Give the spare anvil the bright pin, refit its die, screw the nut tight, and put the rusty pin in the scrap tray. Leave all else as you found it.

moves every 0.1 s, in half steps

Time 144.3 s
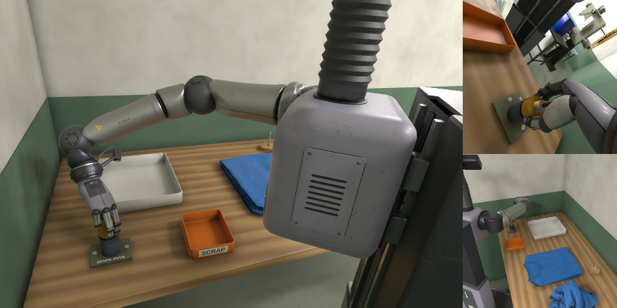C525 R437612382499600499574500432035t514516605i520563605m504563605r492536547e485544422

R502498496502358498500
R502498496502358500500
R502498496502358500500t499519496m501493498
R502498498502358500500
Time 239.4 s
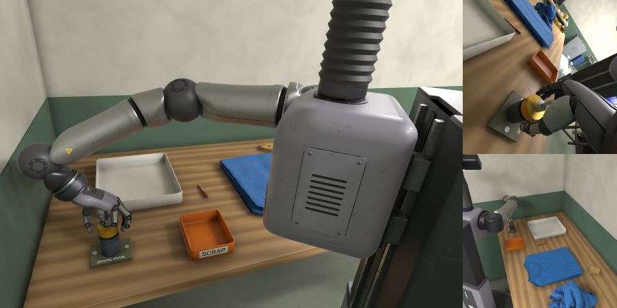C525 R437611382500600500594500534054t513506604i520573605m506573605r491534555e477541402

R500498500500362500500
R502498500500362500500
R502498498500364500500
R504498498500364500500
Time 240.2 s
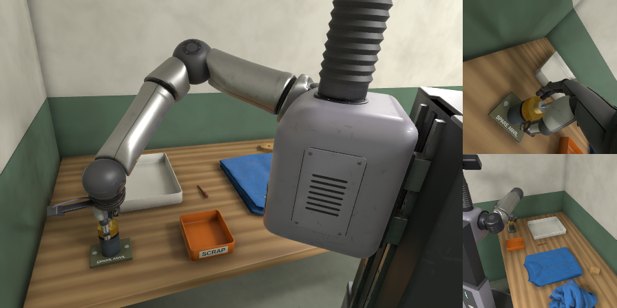C525 R437611382500600500453500588054t513506604i520573605m506573605r491534555e482522411

R504498498500362500500
R504498498500362500500e551472572
R502498498500362500500
R502498498500364500500
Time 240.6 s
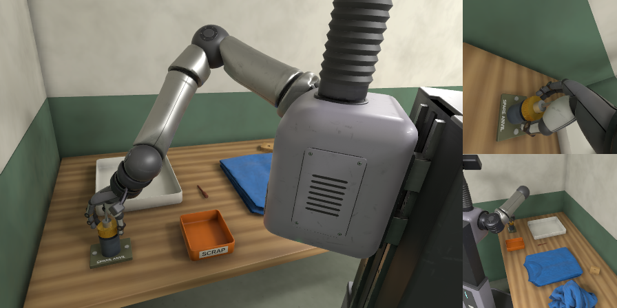C525 R437611382500600500403500522054t513506604i520573605m506573605r491534555e491516423

R500498498500364500500
R500498498500364500500
R500498498500362500500
R502496498500388500500t500509500i500492500m500492500
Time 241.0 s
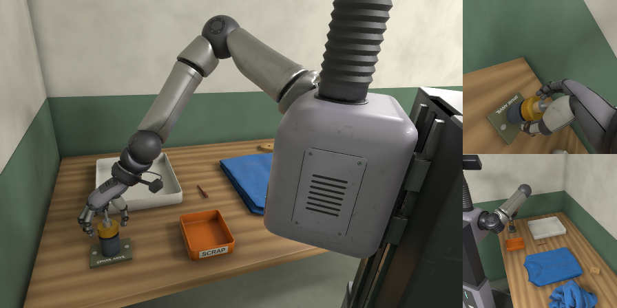C525 R437611382500600500419500441054t513506604i520573605m506573605r491534555e494511424

R504498498500434498500t500512500i500488500m500488500
R502498498t500502500i500499500m500498500
Rt500510499i500496500m500496500
Rt502524494i499490498m499490497r500500498
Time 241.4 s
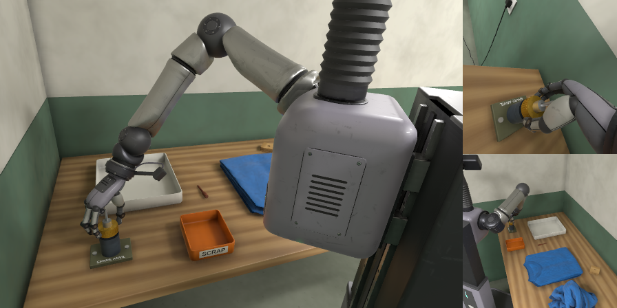C525 R437611382500600501440501420040t513514604i520566606m506566605r491534555e493510422

R500498498500500500500t503536487i499481495m499482494
Rt503535487i499483496r500500498
Ri498483496m500482494r500500498
R500498496t502531489i498485496m500484495r500500498
Rt502527491i498487497m500487496r500500498
Rt501522494i499489498m499489497r500500498
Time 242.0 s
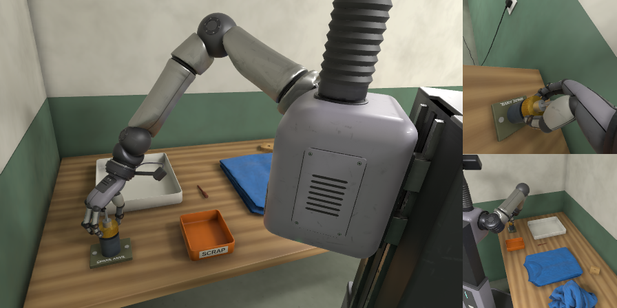C525 R438611382500600501440501420034t513517604i520563605m505564605r491534551e493510422

Rt501519495i499492499m500491498r500500498
Rt500516496i499493499m500492498r500501498
Rt500515497i499494499m500493499r500501498
R500498498500512500500t500513497r500501498
R500498498500534500500t501515497
R500498498500566502500t501518496i500492499m500491498r500501499
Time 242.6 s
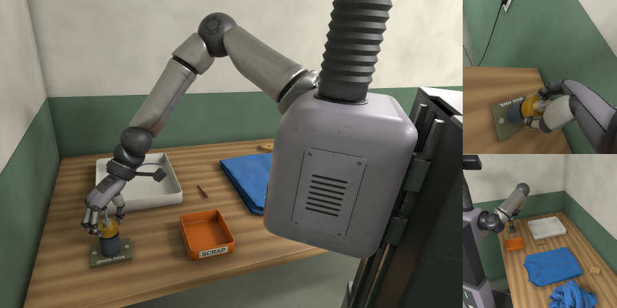C525 R438611382500600500434501425035t512516604i520563605m505564605r491536548e493510422

R498500498500596502500t501520495m500490497e517518537
R500500498500620500500t502521495i499491498
R500500498500630500500i499492498
R500500498500634500500t502520496i499493499m499491498
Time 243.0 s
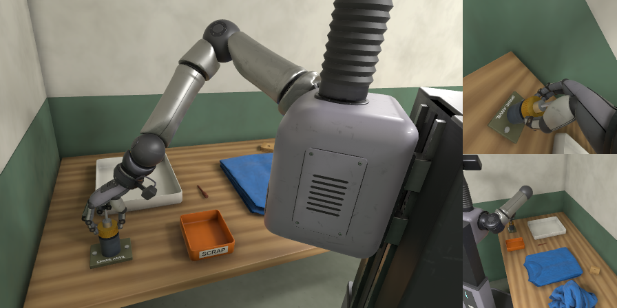C525 R437611382500600500401500483035t512516604i520562605m506563605r491536547e494514427

R500498500502632500500e457530457
R500498500502632500500
R500500500502634500500t502518496
R500500500502634500500t502517496m500492497
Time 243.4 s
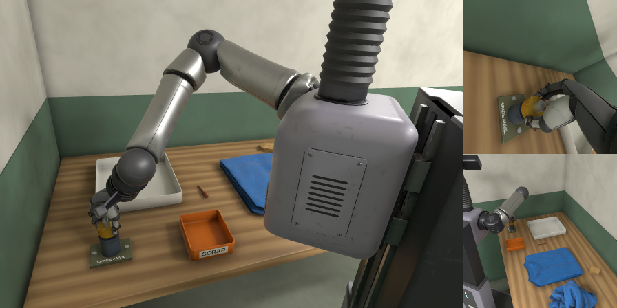C525 R437611382500600499421501561035t512516605i520563605m505564605r491536547e486520418

R502500500502634500500t502516497i499494499m500492498
R502500500502632500500t502515497m500493498
R502498500502632500500
R502500500502632500500
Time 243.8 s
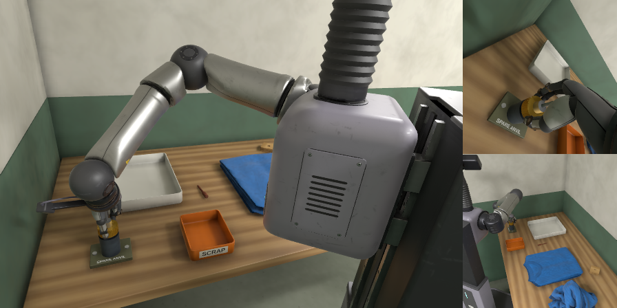C525 R437611382500600500492500600035t513516605i520563605m505564605r491536547e480527407

R502500498500634500500t502516497
R504498498500634500500
R504498498500632500500
R502498498502632500500
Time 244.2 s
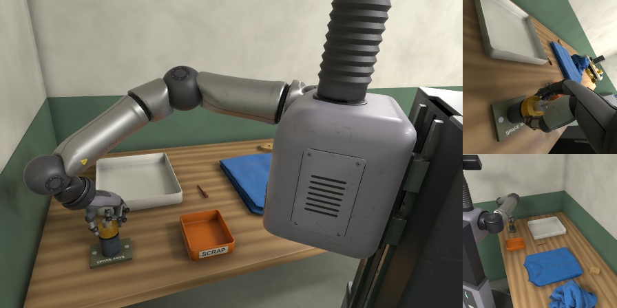C525 R437611382500600500569500573035t514516605i520563605m505564605r491536547e477537402

R502498498502632500500
R504498498500632500500
R504500498500632502500t500517496i498493499m500492498
R504500498500634500500
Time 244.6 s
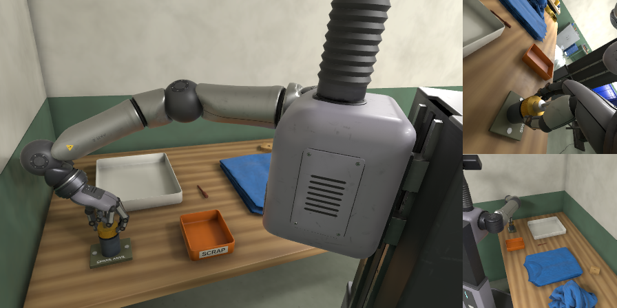C525 R437611382500600500600500499035t514516605i520563605m505564605r491536547e478543405

R502498498500634500500
R502498498500634500500
R502498496500632500500t500518496i499493499
R502498496500634500500
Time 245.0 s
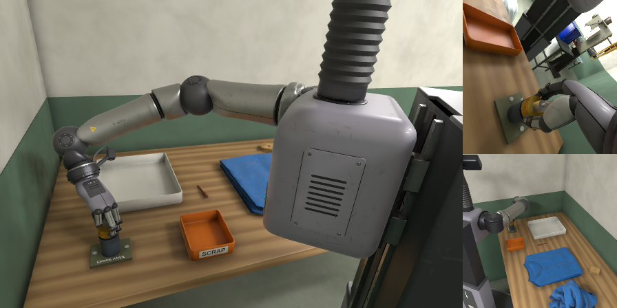C525 R437611382500600501567501425035t513516605i519563605m505563605r491536547e484543421

R502498496500634500500m500492498
R500498496500634500500
R500500496500634500500
R500498496498630502500
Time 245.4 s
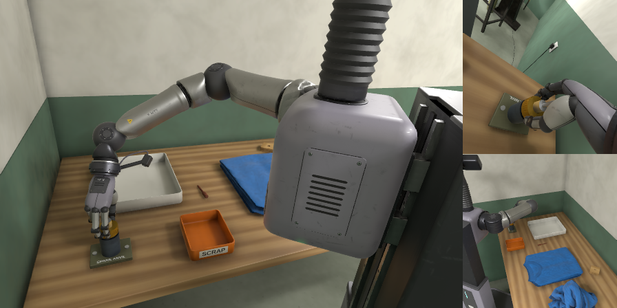C525 R437611382500600502490502401035t512516605i519563605m506564605r491536547e496536436

R500500494498622502500
R501500490498614500500
R501500490496606500500
R500498496498602500500t504518496e447354310
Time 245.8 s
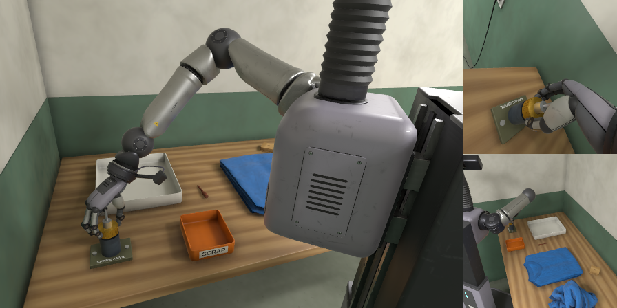C525 R438612381501600499427500432035t509515604i519561605m506563605r491536547e495514427

R498498502502586502500
R498498504504554502500t508518496i500495499
R500498502504524502500t504510499i500497500m500496499
Rt498501500i500499500m500499500
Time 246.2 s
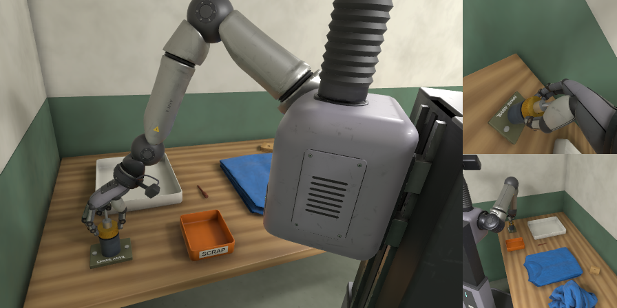C525 R437611382500600500406500465035t512516604i520563606m506564605r491536547e490502404

Rt496498500i499500500m500501500
Rt496497500i499501500m500502500
Rt497496500i499503500m500503500
Rt500493500i500507500m500507500r500499502
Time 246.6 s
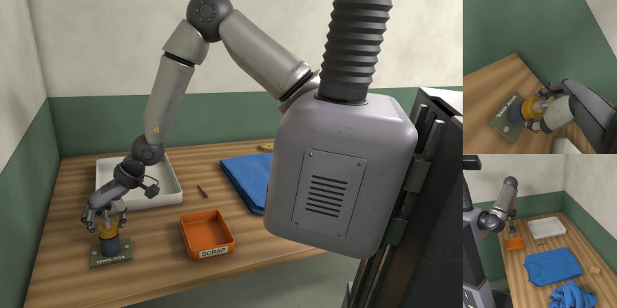C525 R437611382500600500406500466041t508512605i519565606m506566606r491536547e490501403

Rt502493500i500508500r500499504
Rt503495500r500499504
Rt503498500i501502500r500499505
Rr500499504
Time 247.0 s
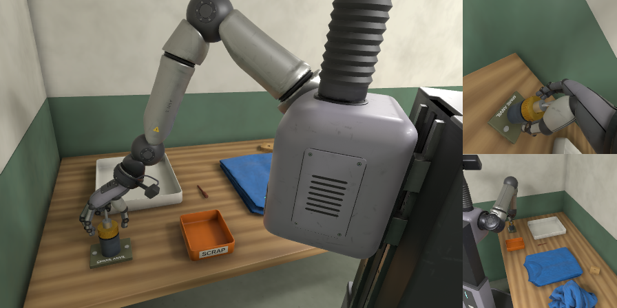C525 R437611382500600500406500466054t511506605i519572606m506572606r491535552e490501403

Rr500499504
Rt501500500
hold
hold
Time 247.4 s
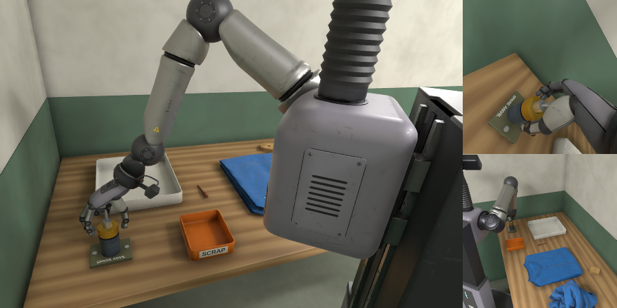C525 R437611382500600500406500466054t512506605i520572606m506572606r491534556e490501403

R500500496500460498500
R503500492500420498500
R500498498500390500500e555642712
R497498512500378502500e554678674
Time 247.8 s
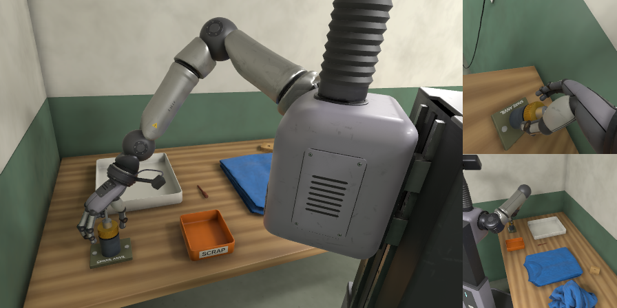C525 R438612380501600501433501426054t512506605i520572606m506572606r491534556e494513425

R495496518500372502500e531672600
R497496512498366502500
R500496502498364500500
R502498496498362500500
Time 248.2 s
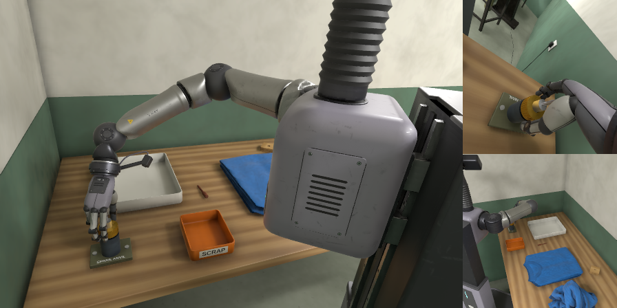C525 R437612382500600501509501400054t512506605i520572606m506572606r491534556e495538435

R504498496498362500500
R504498498498360500500
R502498498500360498500
R502496496502362498500
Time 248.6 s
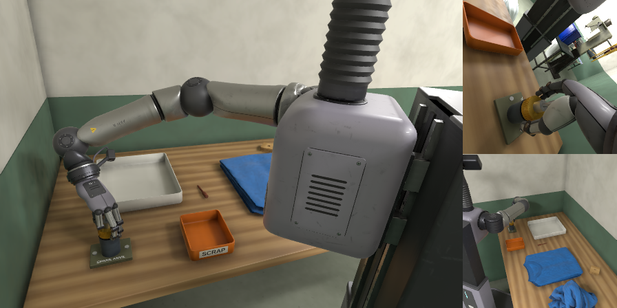C525 R437612382500600499581500442054t512506605i520572606m506572606r491534556e483544419

R502496496502362500500
R502496498502362500500e472484418
R502498500502362500500
R500496500502362500500
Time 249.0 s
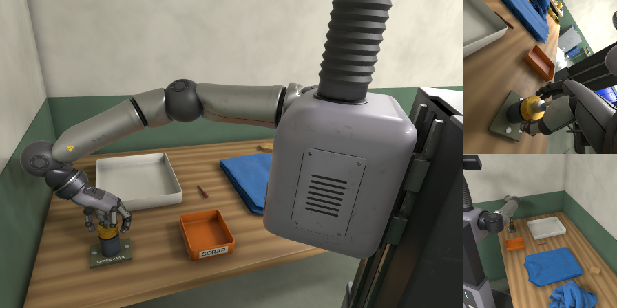C525 R437612382500600500597500523054t512506605i520572606m506572606r491534556e477543404

R500498500502362500500
R500498500500362500500
R502498500500362500500
R502498498500364500500
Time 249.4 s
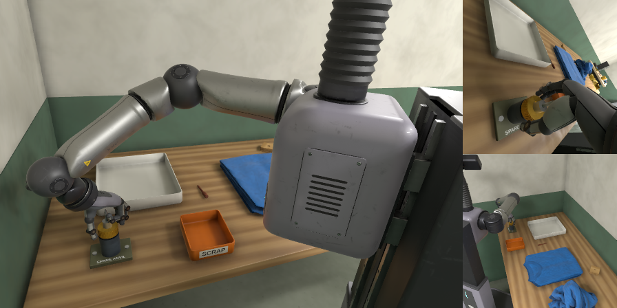C525 R437612382500600500545500589054t512506605i520572606m506572606r491534556e477535402

R502498498500364500500
R502498498500364500500
R502498498500364500500
R502498498500364500500
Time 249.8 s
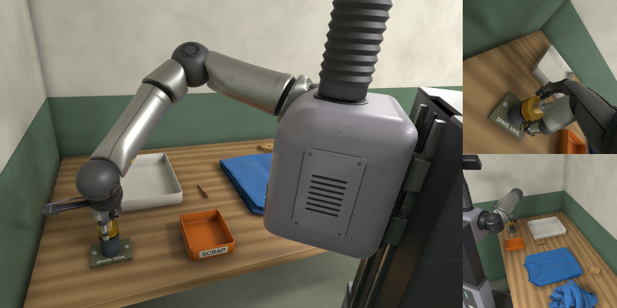C525 R437612382500600500463500593054t512506605i520572606m506572606r491534556e481525409

R502498498502364500500
R502498498502364500500
R504498498500362500500
R504500498500362498500e553478572
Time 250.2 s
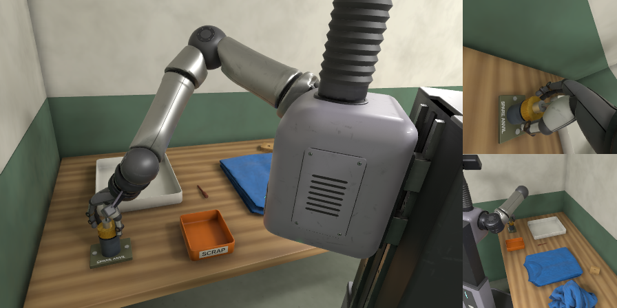C525 R437611382500600500406500533054t512506605i520572606m506572606r491534556e488517420

R502500498500362498500
R500500498500364500500
R498498498498364502500
R500496498498364500500
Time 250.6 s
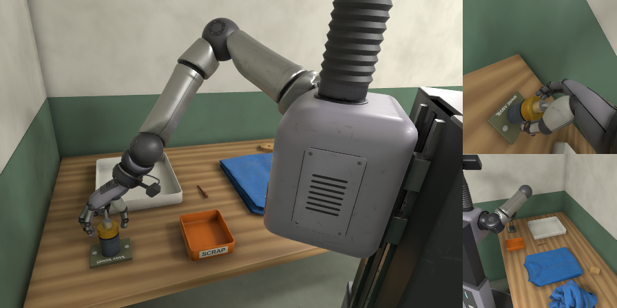C525 R437612382500600500413500450054t512506605i520572606m506572606r491534556e495513426

R502496498500388500500t500508500i500494500m500491500
R504498498500434498500t500512500i500490500m500488500
R504500498500474498500t500511500i500490500m500488500
R502498498t500510500i500487500m500488500
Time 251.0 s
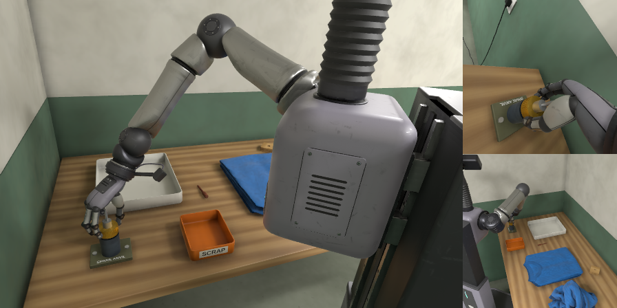C525 R437611382500600501440500420037t513514605i520564606m506564606r491534556e493511422

Rt500505499i499497499m500496498
Rt502520495i498491497m499489495r500500498
Rt503534488i498485495m499483492
Rt503536486i498483495m499482493r500500497
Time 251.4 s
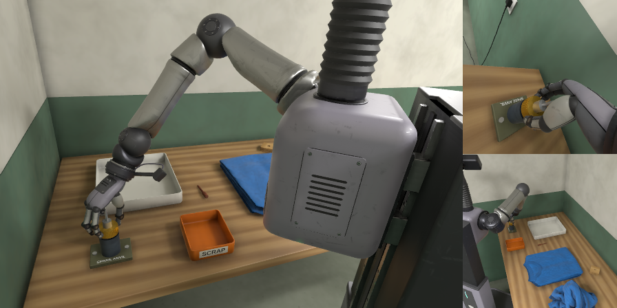C525 R437612382500600501440501420034t513516605i520562605m505563605r491534554e492511422

Rt503534487i498482495m499480493
Rt502526492i498485497m500484495r500500498
R500498498r500500498
Rr500500498
Rt501527492r500500498
hold
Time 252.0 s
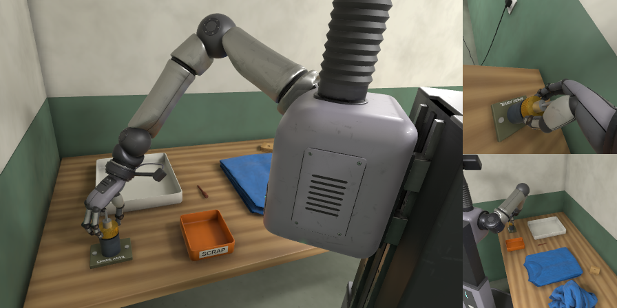C525 R437612382500600501439501421034t513516605i520562606m505563605r491534550e493511422

R500498498500512500500r500501498
R500498498500532500500
R500498498500564502500
R500498498500596502500i499487497r500501498
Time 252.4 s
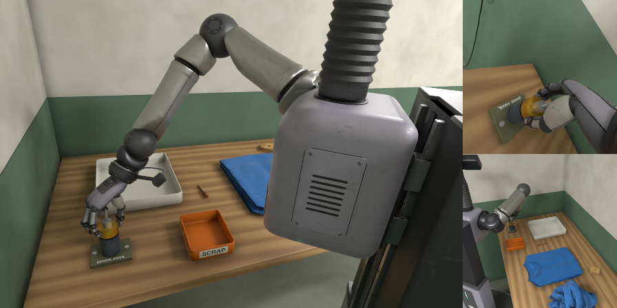C525 R437612382500600500421500438034t512515605i520561606m506562605r491535548e494511423

R500498498500620500500e510532535
R500498500500630500500t503531489i498485496m499483494r500501499
R500498500500632500500t505535487i498484495m499481493
R502498500502632500500t505538485i497482495m499479492
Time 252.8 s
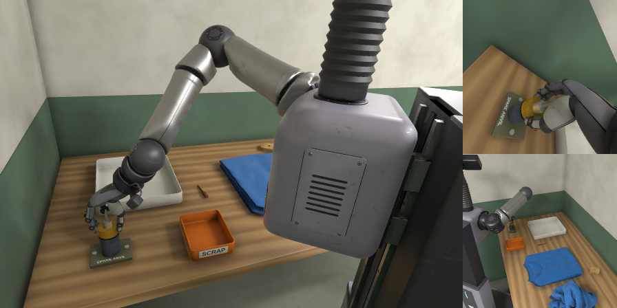C525 R437612382500600499401501513034t511516605i521561605m506562605r491536547e493516426

R502498500502632500500
R502498500502632500500
R502498500502632502500t506537485e454538435
R502498500502632500500
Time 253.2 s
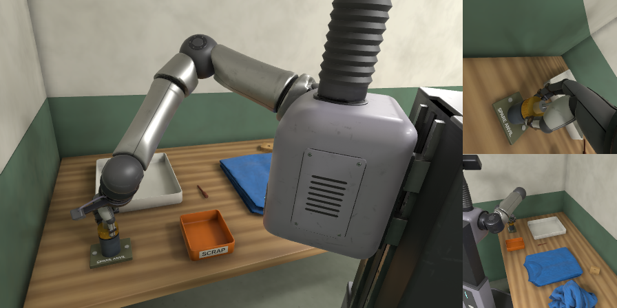C525 R437612382500600500443500582033t512516605i520561605m506562605r491536547e484521415

R504498500502632500500
R502498498502632500500
R502498498502632500500
R504498498500632500500
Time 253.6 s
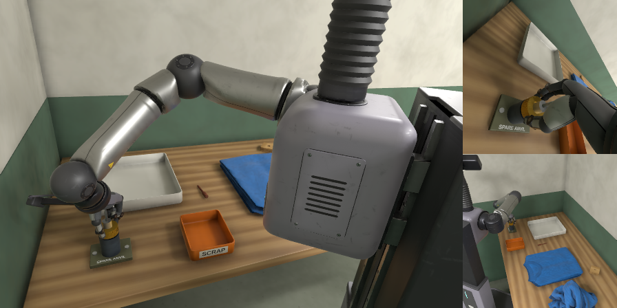C525 R437612382500600500522500598033t513516605i520562606m506562606r491536547e479530406

R504498498500632500500
R502498498500632500500
R502498498500632500500
R502498498500632500500
